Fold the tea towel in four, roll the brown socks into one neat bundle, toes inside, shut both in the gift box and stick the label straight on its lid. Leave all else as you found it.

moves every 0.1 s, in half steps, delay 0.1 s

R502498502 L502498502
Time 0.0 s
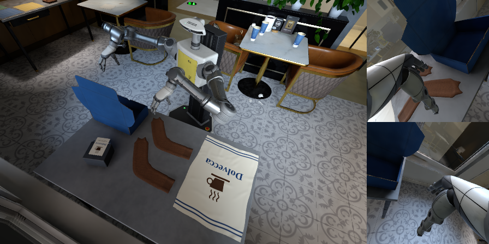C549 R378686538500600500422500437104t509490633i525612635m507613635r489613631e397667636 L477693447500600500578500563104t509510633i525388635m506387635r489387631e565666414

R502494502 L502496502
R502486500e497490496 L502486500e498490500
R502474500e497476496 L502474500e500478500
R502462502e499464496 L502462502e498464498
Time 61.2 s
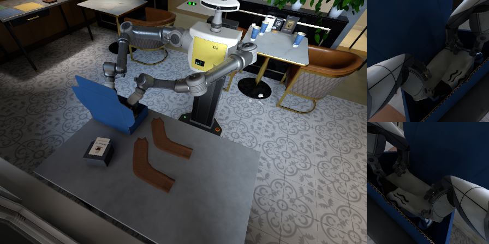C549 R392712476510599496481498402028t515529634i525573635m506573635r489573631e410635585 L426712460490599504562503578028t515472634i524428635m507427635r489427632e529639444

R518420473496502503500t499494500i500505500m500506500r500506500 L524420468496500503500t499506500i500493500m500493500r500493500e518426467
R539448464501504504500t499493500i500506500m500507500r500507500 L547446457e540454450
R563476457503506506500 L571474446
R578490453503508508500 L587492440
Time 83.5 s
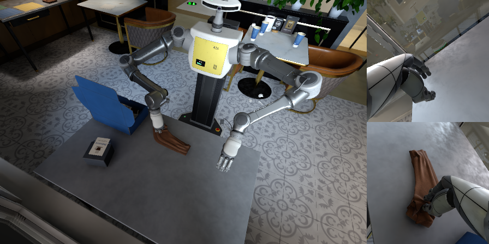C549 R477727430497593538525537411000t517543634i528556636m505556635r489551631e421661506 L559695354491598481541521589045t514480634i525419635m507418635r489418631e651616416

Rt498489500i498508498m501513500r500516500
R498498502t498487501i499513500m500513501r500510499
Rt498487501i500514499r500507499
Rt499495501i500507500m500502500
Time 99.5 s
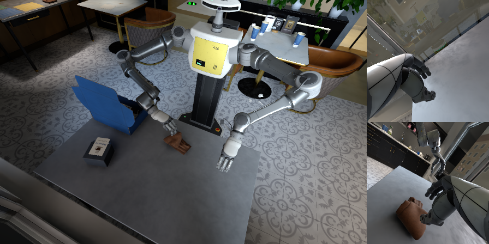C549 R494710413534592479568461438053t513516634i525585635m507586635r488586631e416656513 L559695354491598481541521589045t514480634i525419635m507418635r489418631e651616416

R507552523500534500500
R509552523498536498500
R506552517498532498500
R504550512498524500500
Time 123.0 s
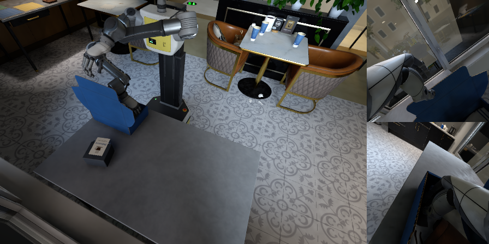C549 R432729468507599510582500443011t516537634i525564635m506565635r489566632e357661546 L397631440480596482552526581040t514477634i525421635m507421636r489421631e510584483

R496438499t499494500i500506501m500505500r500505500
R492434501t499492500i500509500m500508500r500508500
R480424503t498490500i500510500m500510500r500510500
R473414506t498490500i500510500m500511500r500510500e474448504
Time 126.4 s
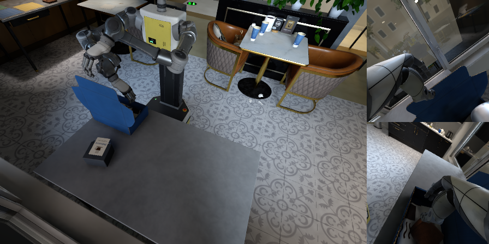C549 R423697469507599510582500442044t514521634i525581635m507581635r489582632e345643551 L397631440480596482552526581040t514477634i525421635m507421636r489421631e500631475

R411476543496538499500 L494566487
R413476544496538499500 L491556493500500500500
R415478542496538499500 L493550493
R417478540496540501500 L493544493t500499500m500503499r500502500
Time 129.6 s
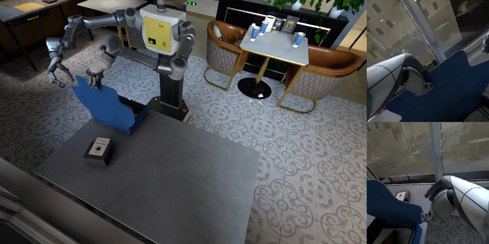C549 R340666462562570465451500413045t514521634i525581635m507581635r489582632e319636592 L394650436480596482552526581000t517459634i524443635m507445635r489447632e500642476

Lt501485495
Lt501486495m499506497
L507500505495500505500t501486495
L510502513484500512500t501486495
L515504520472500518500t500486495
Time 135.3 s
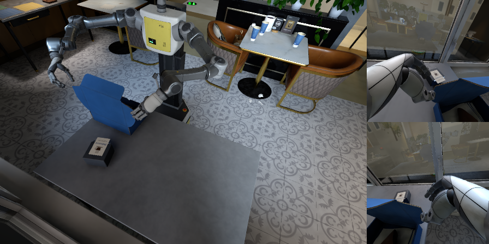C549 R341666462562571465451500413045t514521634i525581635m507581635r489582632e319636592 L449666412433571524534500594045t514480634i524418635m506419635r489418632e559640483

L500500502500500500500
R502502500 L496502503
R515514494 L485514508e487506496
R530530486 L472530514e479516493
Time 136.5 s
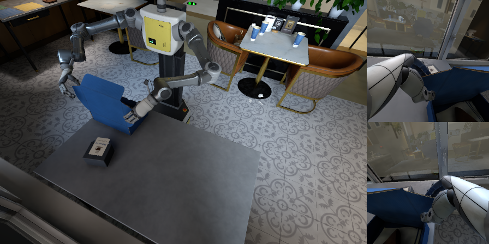C549 R352679455562571465451500413045t514521634i525581635m507581635r489582632e323646584 L437679416433571524534500594045t514480634i524418635m506419635r489418632e552649481

Rt501506500i500495500m500495500r500495500 Lt501495500i500504500m500504500r500505500
Rt501506500r500494500 Lm500504500r500506500
Rt501505500i500495500m500495500r500494500 Li500504500m500504500r500506500
Rt501504500i500495500m500495500r500494500 Lt500497500i500503500m500504500r500506500
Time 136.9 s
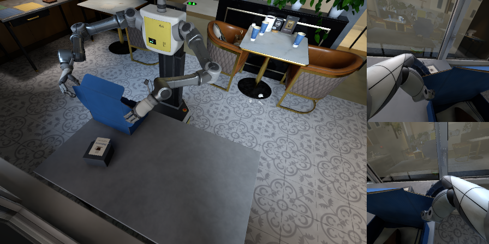C549 R352679455562571465451500413033t515527634i525576635m506576635r489576632e323646584 L437679416433571524534500594037t514475634i524422635m506423635r489424632e552649481

Rt501504500i500495500m500495500r500494500 Lt500497500i500503500m500504500r500506500
Rt501504500i500495500m500495500r500494500 Li500503500m500504500r500506500
Rt501504500i500495500m500495500r500494500 Lt500497500i500503500m500504500r500506500
Rt501504500i500495500m500495500r500494500 Lt500497500i500503500m500504500r500506500
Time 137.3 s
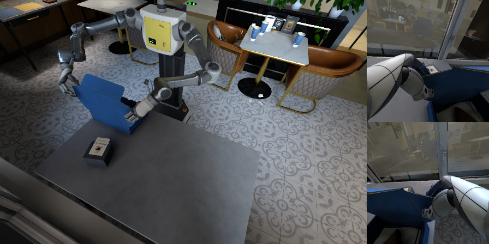C549 R352679455562571465451500413023t515531634i525570636m506570635r489569632e323646584 L437679416433571524534500594030t515473634i524426635m506428635r489431632e552649481

Rt501504500i500495500m500495500r500494500 Lt501497500i500503500m500504500r500506500
Rt501504500i500495500m500495500r500494500 Lt501497500i500503500m500504500r500506500
Rt501504500i500495500m500495500r500494500 Lt501497500i500503500m500504500r500506500
Rt501504500i500494500m500495500r500494499 Lt501497500i500503500m500504500r500506500
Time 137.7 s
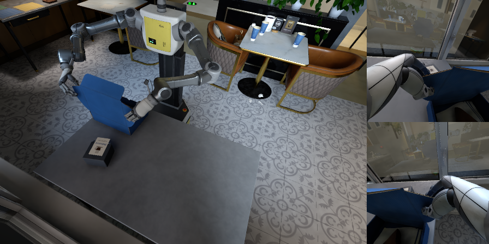C549 R352679455562571465451500413010t516537634i525563636m506563636r489560632e323646584 L437679416433571524534500594021t515469634i524430635m506433635r489440632e552649481

Rt501504500i500494500m500495500r500495499 Lt501496500i500503500m500504500r500505500
Rt500502500i500494500m500494500r500499500 Li500503500m500504500
Rt500502499i500498499m500499499 Lt501496500i500503500m500504500
Rt501509497i499496498m500499499r500498499 Li500504500m500504500
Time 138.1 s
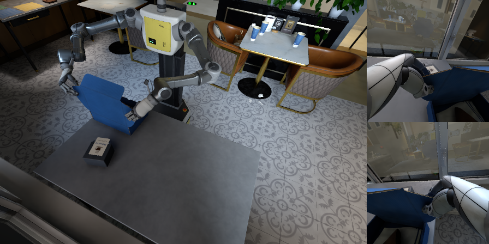C549 R352679455562571465451500413002t517538635i525556636m506557635r489558632e323646584 L437679416433571524534500594012t516464634i524434635m506439635r489444632e552649481

Rt501515495i499494497m500498498r500497499 Lt501496500m500505500
Rt502517494i499493497m500497498 Lt500501500i500504500m500505500
Rt501516494i499493497m500496498r500496498 Li500504500
Rt501515495 Li500504500
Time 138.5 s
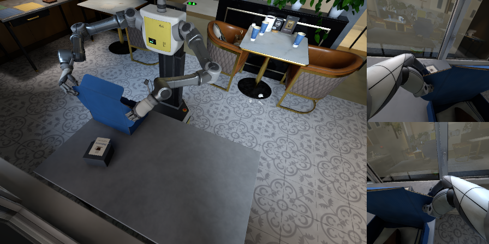C549 R352679455562571465451500413000t517541634i525555635m507557634r489558632e323646584 L437679416433571524534500594006t516463634i524438635m506444635r489444632e552649481

Rt501515495i498493497 Li500504500
Rt501515495r500497499 Li500504500
Rt501515495
Rt501515495 Lt501493499i500502499m500502499r500501499
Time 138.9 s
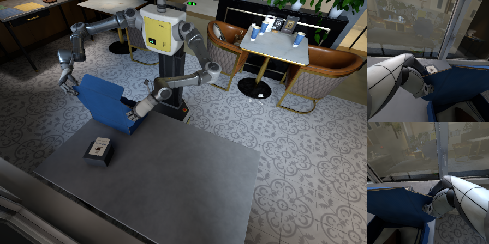C549 R352679455562571465451500413000t517541634i524555634m507557634r489558632e323646584 L437679416433571524534500594005t516464634i524443635m506445635r489444632e552649481

Rt501515495 Lt501487496i499504497m500504498r500502499
Rt501515495 Lt502483495i499507497m500505498r500503498
Rt501515495 Lt501485495i499505498r500504498
Rt501515495i499492497 Lt501486495m500506497
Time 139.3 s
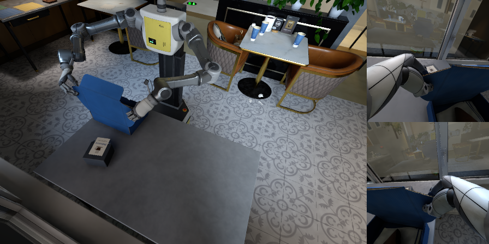C549 R352679455562571465451500413000t517542634i524556635m507557634r489558632e323646584 L437679416433571524534500594000t517460633i524446634m506445635r489445631e552649481

Rt501515495 Lt501486495i499505498
Rt501515495 Lt501486495
Rt501515494r500496498 Lt501486495
Rt501515494 Lt501486495
Rt501515494 Lt501486495
Rt501515494r500497499 Lt501486495
Rt501515495 L501496504t501486495r500503499
R499496504t501515495 L499496504t501486495
Rt501515495 Lt501486495
Rt501515494 Lt501486495
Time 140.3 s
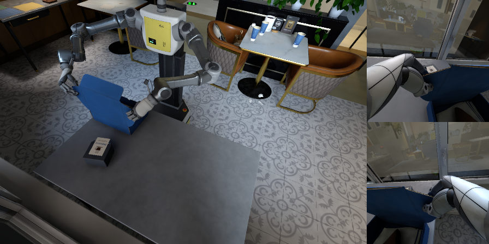C549 R352679455562571465451500413000t517542634i525556635m507557635r489557632e323646585 L437679416433571524534500594000t517460633i524446634m507445635r489445632e552649481

Rt500515494 Lt501486495
R500498502t500515494 Lt501486495m499506497
Rt500515495 Lt500486495
R505498507500508500500t500515495 L503498510500492500500t500486495
R513500518498522500500t500515495 L505500522498478500500t500486495
R522500527496532501500t500515494 L505500534496466503500t500486495r500504498
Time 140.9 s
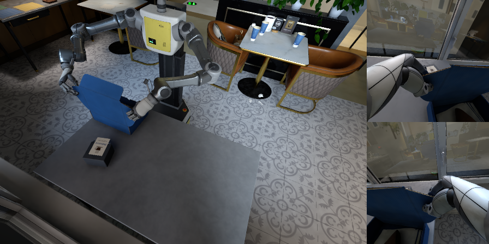C549 R352679456560571462447500415000t517542634i525556635m507557635r489558632e323647585 L437679417433571521530500595000t517460633i524446634m507445635r489445632e552650482

R526500529496538501500t500515494r500496498 L504500540497462505500t500486495
R528502526494538501500t500515495 L501500538499462504500t500486495
R529502522494538499500t500514495e522560497 L497502537499462504500t500486495
R533504520494538499500t500514495e524552487 L493504537497462505500t500486495
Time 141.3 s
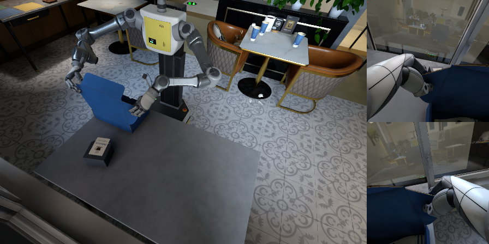C549 R356679462544570443424496436000t517542634i525556635m507557634r489558632e325662590 L439679423429570497499503600000t517460633i524446634m506446635r488445631e555664487

R537506519496538499500t500514495r500496499e531554477 L489504540497462505500t500487496r501503499
R538506515496538499500t500514495i498491496r500497499e538556468 L485506538497462506500t500487496
R540508511494538499500t500513495i498490496e543554460 L481508539497462506500t500487496i498507497r500501500
R542510508494536499500t500513495i498488495 L481510537497462506500t500488496
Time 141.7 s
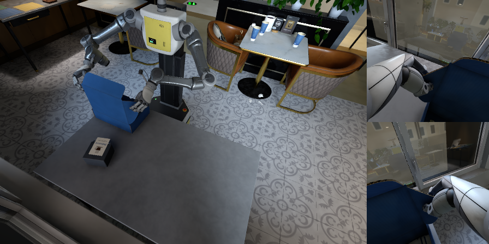C549 R361679465526567430408494460000t517543633i525558635m507557634r489555631e332672586 L438679430430567474470506595000t517459633i524443635m506446634r489447630e547675490

R542512508494536497500t500513495i498490496 L479510535499462504500t500488496e432542503
R544514508494536499500t500512495m499498499 L479514535497464505500t500488496i499509496r500501500e428538506
R547516506492536499500t500512495 L477516538495466507500t500488495e427540510
R549522507488532502500t500512496m500498500 L476522542493468509500t500487495i499508497m500504498e432544518
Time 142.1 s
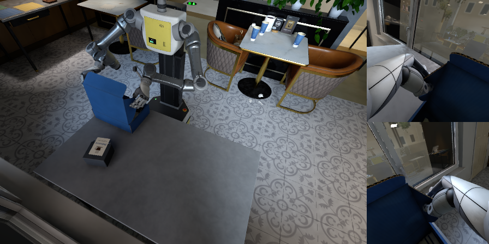C549 R367681468506562422401494488000t517543633i525560636m506556634r489555630e342681577 L436680436437562453445507583000t517460634i524443635m506446634r489448631e534684492

R552530513484526504500t500512496i498487495 L476530548487474510500t499487495r500501500
R549538517481516507500t501514495i498488496m500497499 L481538549481484511500t501486495
R537544521479506507500t501514495e538556525 L490542544479494511500t501486495m499506498
R527546522479498509500t501513495e533562546 L499546536479502511500t501487495r500501500e517550548
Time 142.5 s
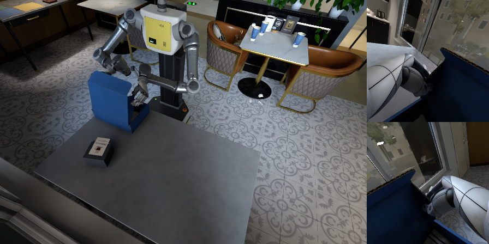C549 R374685472490549413401489505002t518544633i525565637m507559636r489555630e352692577 L435685444441549436431512572002t517458633i525438636m507442636r489449631e528693498

R523546523479494511500t501513495e530562554 L502546532479506509500t501487495e526552553
R519548524479494511500t501512495e522552556 L504548530479506509500t501488496e530540544
R515548522479494511500t501512495e516540554 L506546527479508509500t501488496r500501500e532530538
R515546522481492511500t501512495i497482494e518536554 L506544525481508507500t501488496e531532546
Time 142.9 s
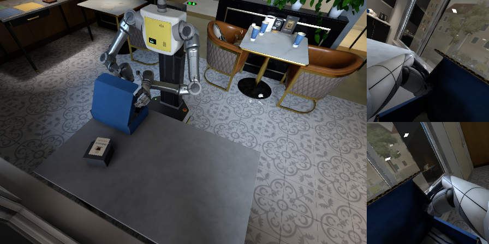C549 R377693478487533406402481507001t518545633i525565638m506559636r489555630e357703588 L438693450438533429431519570002t517458633i525437637m506443637r489450631e534702508

R513546518483492510500t501512495e522536554 L505544523481508507500t501488496e525534551
R510544517483492510500t501512495e523532551 L505542520480508505500t501488496e523532551
R508542515483492510500t501512495e516526544 L504542516480510505500t501488496e522526541
R508534511487492510500t500507498i499490497m500497499e506512529 L502534512486510504500t500493498i499508498m500504498
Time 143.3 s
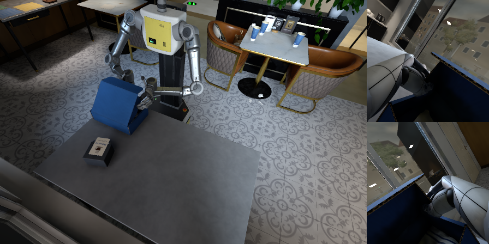C549 R378700481488521403403475507001t518544633i525565638m506559636r489555630e361709596 L440700453435521427432525569002t517458633i525437637m506443637r489450631e538708516

R507520505t500501500i500499500m500499500 L499520508494506501500t500499500i500501500m500501500
Rt500499500i500501500m500501500r500501500 Lt500501500i500499500m500499500r500499500
L494502503
Ri499499499m500501499r500502500 Li500501499m500499499r500498500
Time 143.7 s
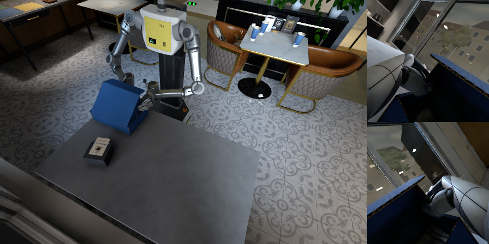C549 R379703482489516402404472506005t517543633i526569638m507561636r489555630e362710601 L440703454433516428433528569006t517459633i525433637m507441637r489450631e540710520

Rt500499500i499499499r500502500 Lt500502499i499501499r500498500
Rt499496500i499502499m500504499r500505500 Lt499505500i499498499m500496499r500495500
Rt498490500i499505498m500509499r500512501 Lt498509501i499495499m499490500r500489501
Rt498487501i499507498m500511499r500512501 Lt498512501i500493498m499484499r500486500
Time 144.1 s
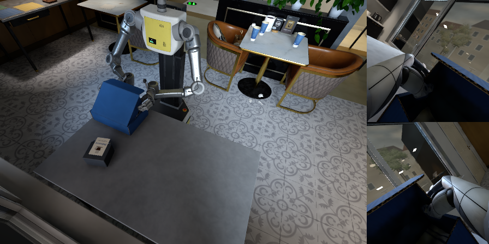C549 R379703482490516402404472505015t517539633i525573637m507566635r489562631e361710601 L440703454432517428433528569016t516464633i524429636m506435636r489443631e540709520

Ri500503497m499511499r500510501 Li500495498m500487498r500484500
Rm500504501r500506500 Lt499504500i500498498m500495498r500490500
Ri500498499m500499501 Lm501502500r500494501
R502498512 L507496509t500499501i500502500
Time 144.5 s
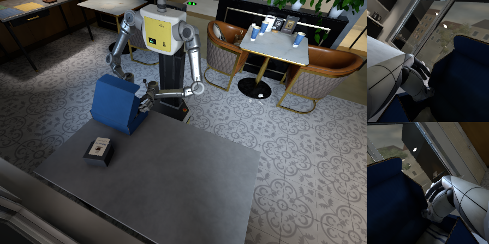C549 R379703482490517402404472505030t515529634i524576634m506575635r489573631e361710600 L440703454432517429434528570032t515472634i525424634m506425635r489428631e540709519

R502494532i500497500 L522492525
R505490550 L534490538t500499500i500503501m500501500
R506488556i501498501 L538490541
R506490556e487500538 L538488539e537498517
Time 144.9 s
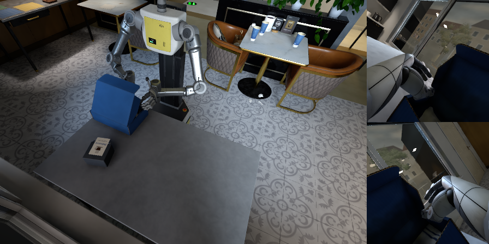C549 R380702491490517402404472505028t515529634i525573635m506573635r489573631e360711608 L446702461432517429434528570028t515471634i525427635m507427635r489427632e546710524

R505490552e487498536 L538490539e536496515
R504492542e492498529 L529492532
R503496522 L514496516
hold
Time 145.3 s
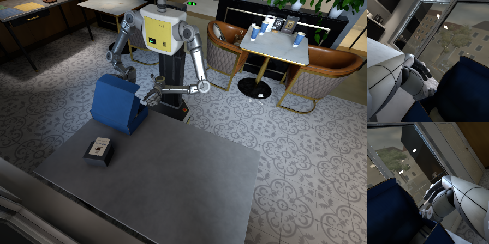C549 R380700499490517402404472505028t515529634i525572635m506573635r489573631e359711613 L451700467432517429434528570028t515471634i525427635m507427635r489427632e552710526

R500500500 L500500500
hold
hold
R491488509507488509500t500498500i500502500m500502500r500502500 L510492497496512488500t500502500i500498500m500498500r500497500
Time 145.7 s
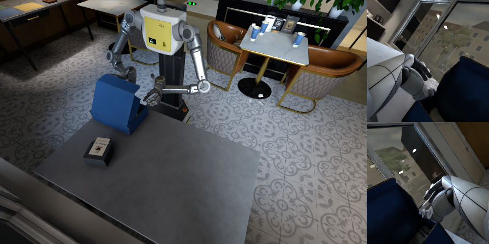C549 R380701499490517402404472505028t515529634i525572635m506573635r489573631e359711614 L451700467432517429434528570028t515471634i525427635m507427635r489427632e552710526

R482478515513476518500t499495500i500506500m500505500r500506500 L519486489493524477500t499506500i500495500m500495500r500494500
R480472517515472522500t499492500i500509500m500508500r500509500 L524484487492528473500t499509500i500491500m500492500r500491500
R480472517517472522500t498490500i500510500m500510500r500510500 L523484489494528473500t498510500i500490500m500490500r500490500
R478472517517472524500t499492500i500508500m500508500r500508500e421420529 L523484489494528473500t498510500i500489500m500489500r500490500
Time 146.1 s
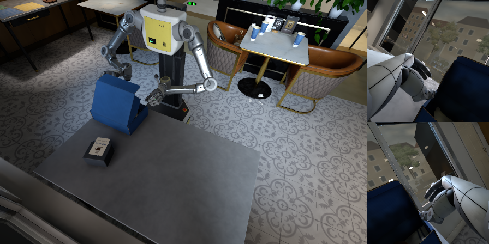C549 R377696502505528404410459483045t514521634i525582635m506582635r489582631e344699621 L455698464424527441454542578046t514480634i525418635m507418635r489418632e567698520

R478472515515472524500t499495500e425414527 L522484487494528473500t498511500i500490500m500489500r500490500e564414463
R480472515515472522500e433410525 L522484487494528473500t498511500i500490500m500490500r500489500e560410465
R480472515515474522500e439406527 L522482487494528473500t498511500i500490500m500490500r500489500e552408471
R480472515515474522500 L522484487494528473500t498510500i500489500m500490500r500489499e547410475
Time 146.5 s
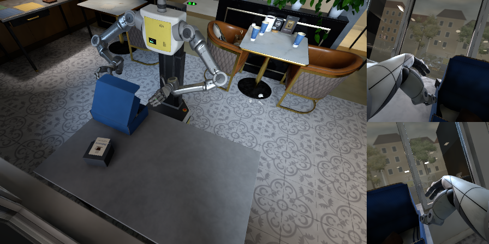C549 R374692505517539409422449464054t513516634i525586635m506586635r489587631e332685626 L459696462421539454477551583070t512492634i525406635m507406635r489405632e577684514

R480472515517472522500 L520482487492528473500t498510499i500489500m500489500r500490499e541410478
R482470513519474522500 L516484484494528473500t498510499i500490500m500489500r500490500
R485466508519478522500 L511484478496526472500t499510499i500492500m500490500r500492500e524430487
R490460501519484522500 L502486467496526470500i500495500r500494500e510446484
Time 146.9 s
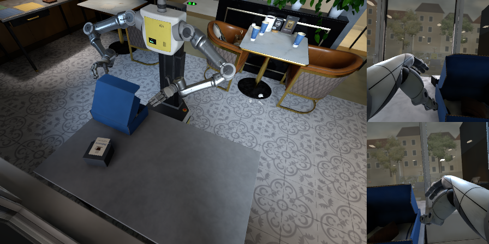C549 R369686508526556421442444441054t513516634i525586635m506586635r489587631e320659631 L463693459423556469508557582102t509508633i525390635m507390636r489390631e587662509

R497454494521488519500 L493490461498524470500
R502448488525494517500 L483492450498522470500
R506446483527500517500 L476492443498522468500
R508444483527502518500 L472492441499522466500i500498499
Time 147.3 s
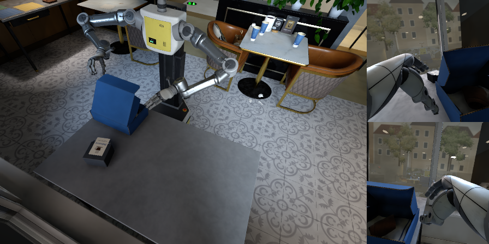C549 R369678506523570432452447430054t513516634i525586635m506586635r489587631e317646628 L460693450431570480532554578104t509510633i525390636m507388635r488387631e585654504

R508444483527502518500 L470492442499520466500
R508444483527502518500e496426440 L470492442497520466500
R508446483527502518500e501424437 L470492442497522466500e461450463
R510446483527502517500 L470492442498520468500
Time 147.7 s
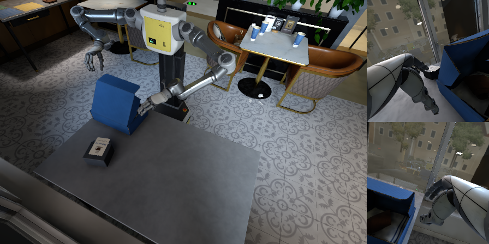C549 R370665502510585449458457420054t513516634i525586635m506586635r489587631e315627613 L454692436450586490559542569104t509510633i524393636m507387635r488387631e572637490

R517448479527502517500 L469500450498520468500
R538460468520502513500 L470498458496518472500e409398452
R561474457516502510500 L472502472495516478500e416424463
R579486447511502509500 L475506481496514484500e434462475
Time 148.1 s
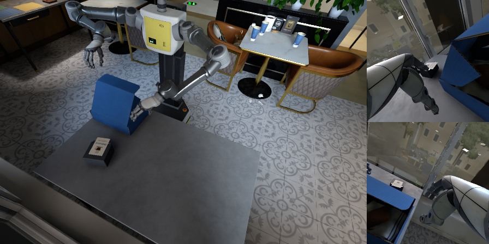C549 R377658495501593463460466415054t513516634i525586635m506586635r489587631e319618594 L447693427466594494575531559104t509510633i524393636m507387635r489387631e556620481

R593490441507502507500 L476510489496512488500e451490481
R597492440505504505500 L477512493497512490500
R597490440505504505500e575490370 L473510494497514490500
R595494440507502505500e579488384 L471510494497514490500
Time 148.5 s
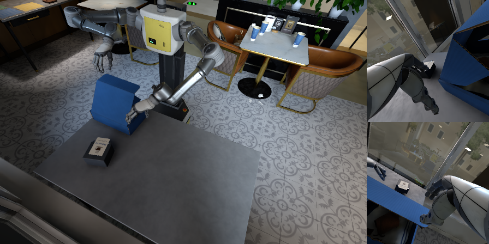C549 R394657484497595467460469414054t513516634i525586635m506586635r489587631e328617572 L443696424473596495582526551104t509510633i524393636m507387635r489387631e548619478

R595494440507502505500e586486393 L473510494497514490500
R595492440505502505500e591490403 L473512494497514490500
R595492440505502505500e597490412 L473512494495512493500
R589494443505502505500e594492424 L473512496495512493500
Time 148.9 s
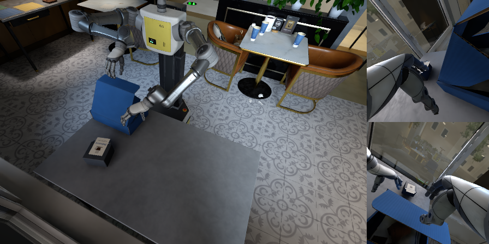C549 R417656468492596474459473413054t513516634i525586635m506586635r489587631e351613544 L437700422479598495589521541104t509510633i524393636m507387635r489387631e538620475

R583494446505502503500e590494437 L475516497497512490500
R559500461502500502500e565500459 L482530499497508492500
R533508479500500502500 L488548502497506496500
R511514492 L495562505
